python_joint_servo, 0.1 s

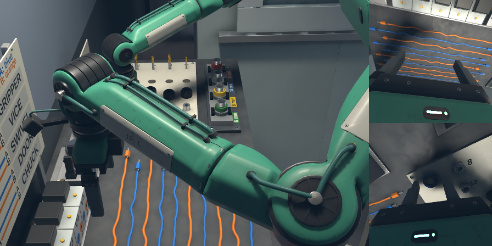R joints 48 26 -66 65 54 -77 50, 655 -212 913, 0 0 -100, -25 -97 0, 52. L joints 49 42 -49 93 61 -101 37, 619 297 1117, 0 0 -100, 0 -100 0, 110. Torso joints 900. Base. Camera 456 890 1676, 2 -81 -59, -100 -1 -2
right.servo_j([0.833, 0.446, -1.151, 1.134, 0.946, -1.340, 0.872])
right.gripper.move(0.052)
left.servo_j([0.860, 0.725, -0.859, 1.615, 1.059, -1.759, 0.652])
left.gripper.move(0.110)
torso.move(0.900)
base.move(0.000, 0.000, 0.000)

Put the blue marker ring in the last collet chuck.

right.servo_j([0.820, 0.429, -1.153, 1.094, 0.937, -1.311, 0.856])
